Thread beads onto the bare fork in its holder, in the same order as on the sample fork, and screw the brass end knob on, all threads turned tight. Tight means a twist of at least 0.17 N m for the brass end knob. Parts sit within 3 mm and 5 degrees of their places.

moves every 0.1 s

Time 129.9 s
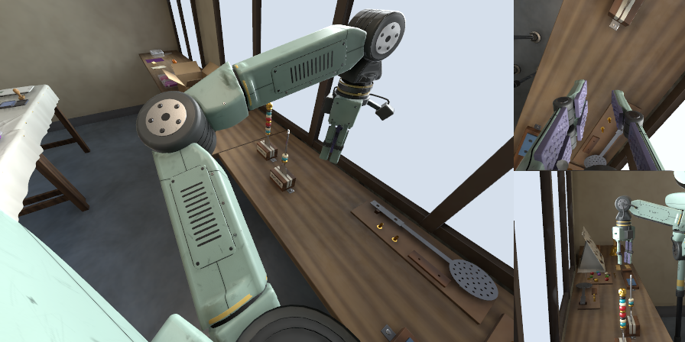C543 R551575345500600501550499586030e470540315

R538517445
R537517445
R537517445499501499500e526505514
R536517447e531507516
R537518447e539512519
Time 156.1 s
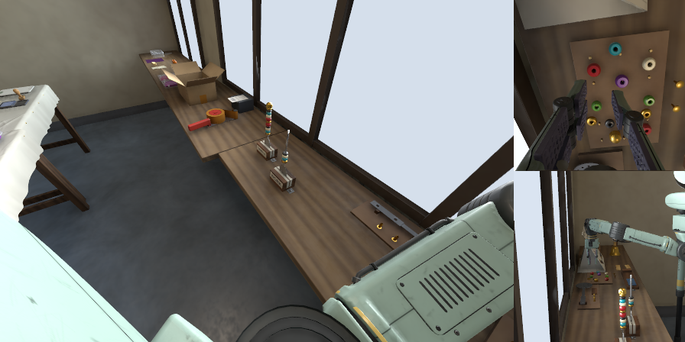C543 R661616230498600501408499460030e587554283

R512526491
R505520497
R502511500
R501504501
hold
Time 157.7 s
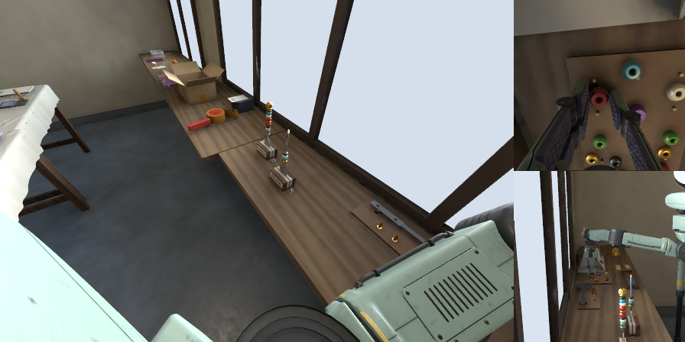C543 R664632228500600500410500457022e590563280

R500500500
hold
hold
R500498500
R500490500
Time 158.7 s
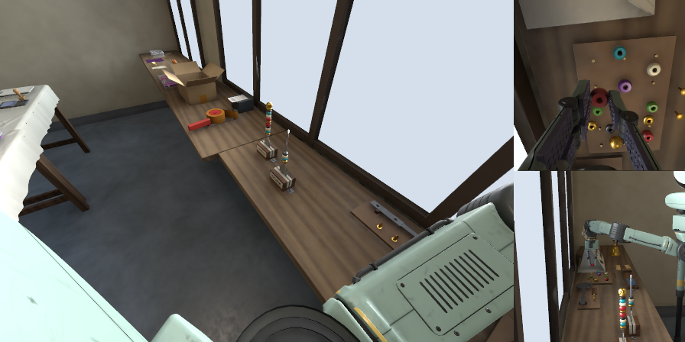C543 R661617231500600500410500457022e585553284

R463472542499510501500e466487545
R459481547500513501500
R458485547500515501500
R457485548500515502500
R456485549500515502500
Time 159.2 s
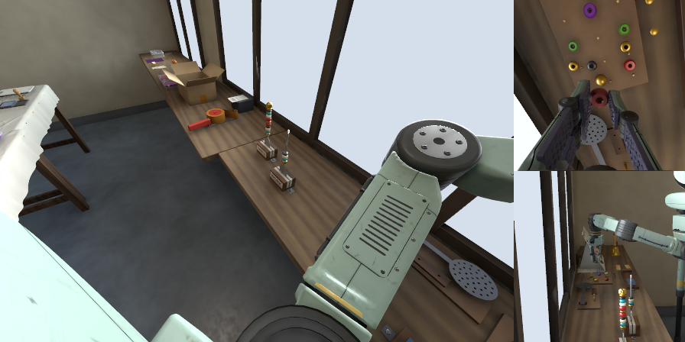C543 R638603257501600500402501481022e563547308

R458486547500515501500
R458486547501515501500e452502529
R458486548500515501500
R456486549500515501500
R457485548500515501500
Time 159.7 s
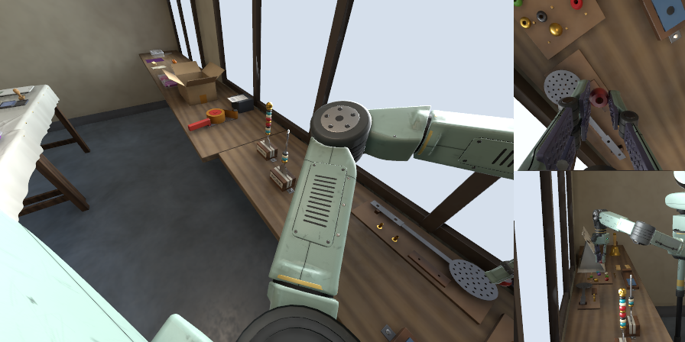C543 R614594283501600500400501509022e534547324

R458485548500515501500
R457486549500515502500e451511512
R456485549500515501500e450507507
R457486548500515501500e448496500
R458485548501515501500e452496497
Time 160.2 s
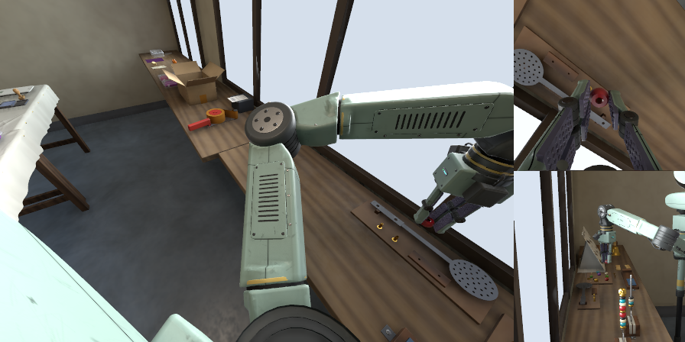C543 R591586309501600499407501536022e506550328

R457485549501515501500e452492492
R457486548500515501500e456494490
R458485547500515500500e460491487
R457484549500515500500e465495488
R458485548501514501500e471493488
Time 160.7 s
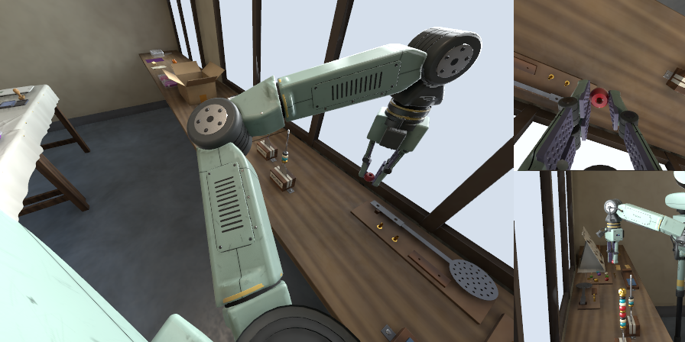C543 R568578335501600499421501561022e483547323

R458485548501515501500e475493488
R458485547501515500500e481497491
R458486547500514500500e485494490
R458487548500514501500e489491490
R460489546501515501500
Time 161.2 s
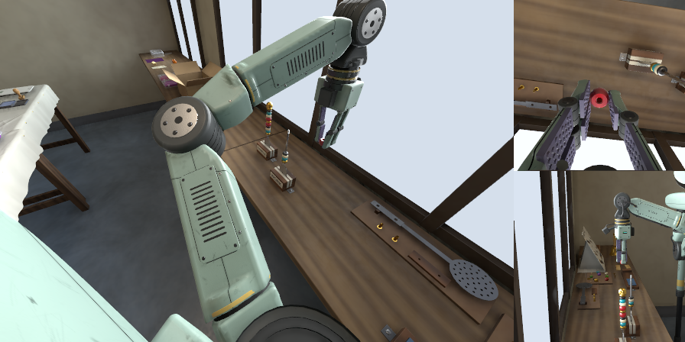C543 R544570360500600499440501580022e473543317

R461492545502515500500
R466497539501512500500
R473501531501508501500
R480502525
R486502518
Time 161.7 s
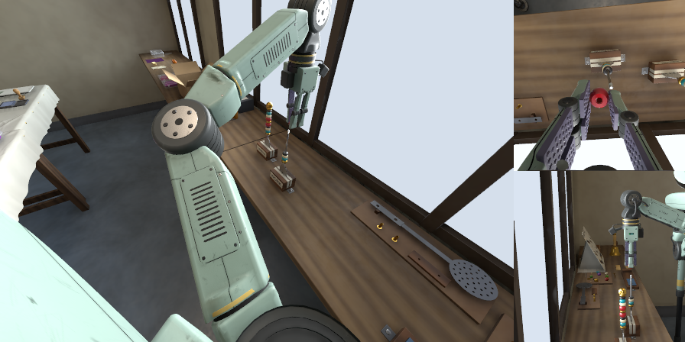C543 R527568380500600500456501590022e473545318

R493501509
hold
hold
hold
R502506501
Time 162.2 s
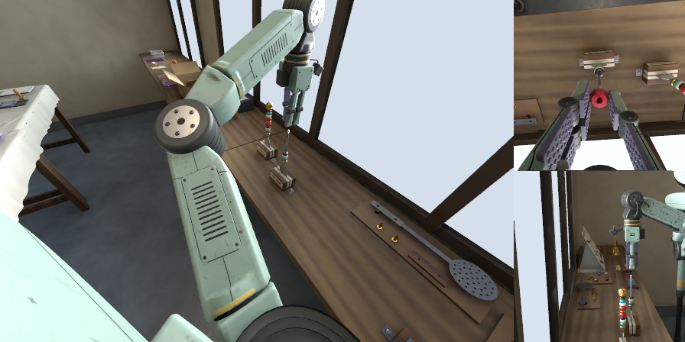C543 R525568382500600500456500590022e473545318

R503511501
R503512501
R501510501
R500509500
R500510500e496499498
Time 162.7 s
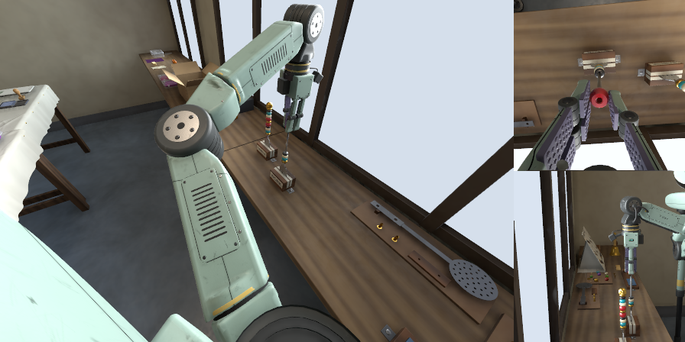C543 R526573382500600500456500590022e472548319

R500513500e495496496
R500517500e494501497
R500527500e492509500
R500535500e489516501
R500536500
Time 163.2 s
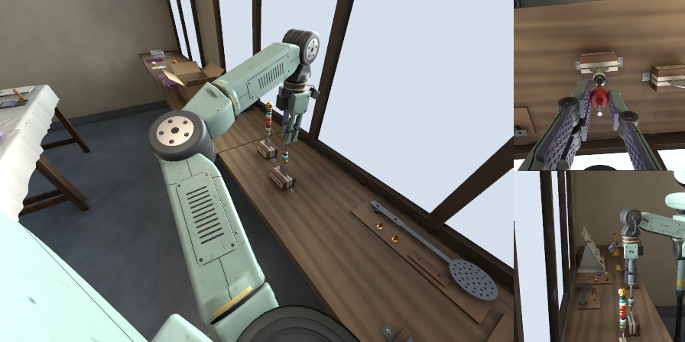C543 R526586382500600500456500590022e468551318

R500531500
R499521500
R500511500500501500510
R500504500500500500506
hold
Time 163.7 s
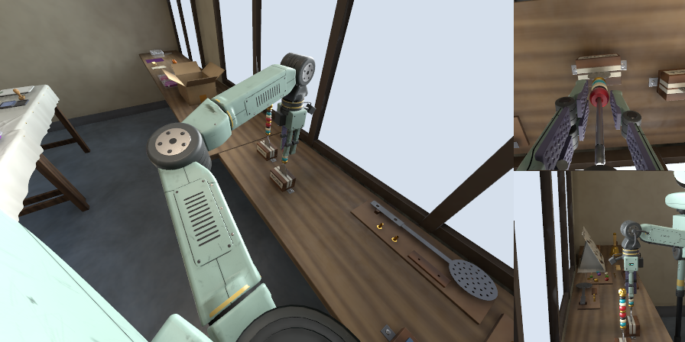C543 R526596382500600500456500590028e465556318

hold
hold
hold
R500488500
R500473500500501500500
R501461499500503500500
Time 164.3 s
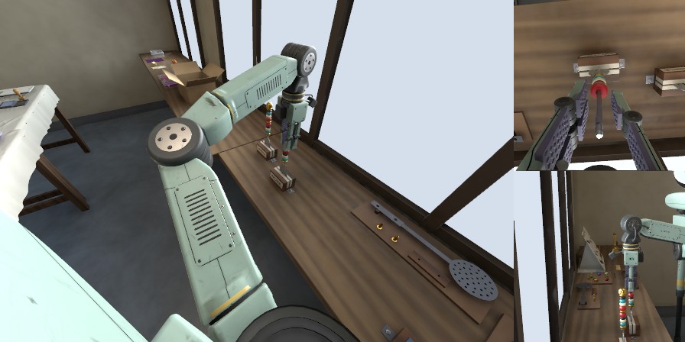C543 R526589382500600500457500590028e466553318

R501453499500506500500
R505446494500509500500
R511447485500511500500
R522465470500513500500
R532487456500513500500
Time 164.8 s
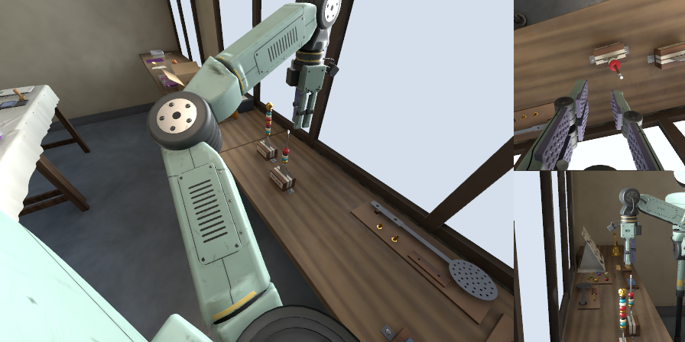C543 R533565373500600500476500597028e473541316

R537499449500513500500
R537502449499513500500
R537503448499513500500
R538503448499513500500
R538503447499513500500
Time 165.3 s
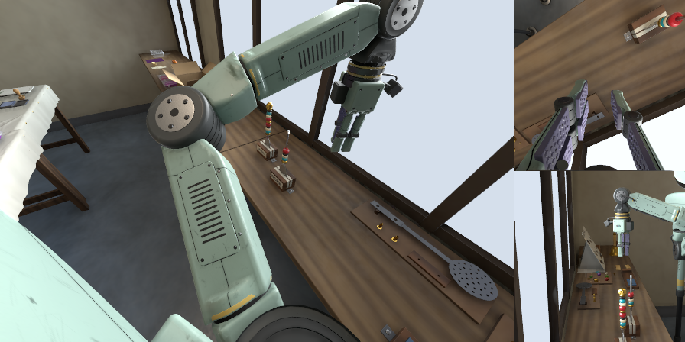C543 R553566345500600501500499600028e474539316

R539503447499513500500
R539503447499513500500
R538503448499512499500
R538503447499513499500
R538503447499513500500
